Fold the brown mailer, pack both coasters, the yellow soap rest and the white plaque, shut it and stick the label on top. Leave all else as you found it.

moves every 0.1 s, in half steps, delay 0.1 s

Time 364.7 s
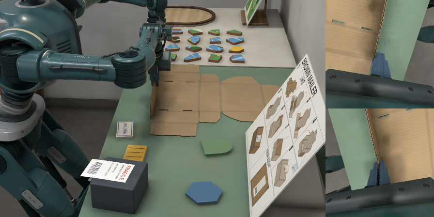C528 R495688651503595531600499491003e480632561 L496688699498597474400500508000e442637764

L562502472501500503500
L554500460499500504500
L541500448501500506500
L525502439
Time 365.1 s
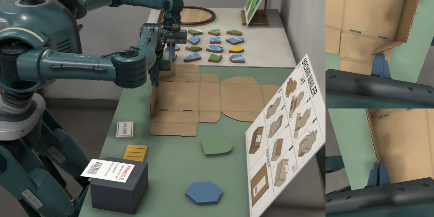C528 R495688651503595531600499491003e480632561 L509688694495596474400497508000e455639757

L505502436501500503500
L487502438499500504500
L470502445501500506500e521498483
L458502455501500506500e510498492
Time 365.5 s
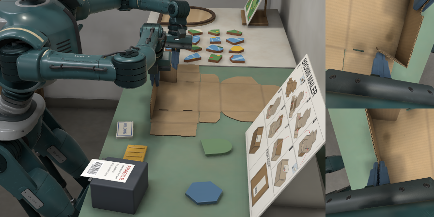C528 R495688651503595531600499491003e480632561 L510688680492596475401494509000e465641750

L455500467499500504500e501500498
L460498480499500504500e497496505
L482480495497500501500
L510458507496500495520
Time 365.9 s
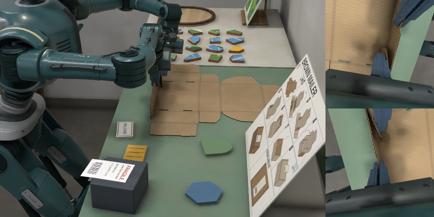C528 R495688651503595531600499491003e480632561 L501688673489596475401491508000e466640749

L543440529498502492500
L572440554502504489500
L594466572510506490500
L607496581516506491500
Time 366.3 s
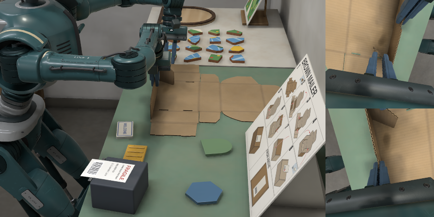C528 R495688651503595531600499491003e480633561 L509677679494597475401497510018e465637750

L612522584522508493500
L609540582523512494500e536494464
L602564574523514494500
L590582564522514496500
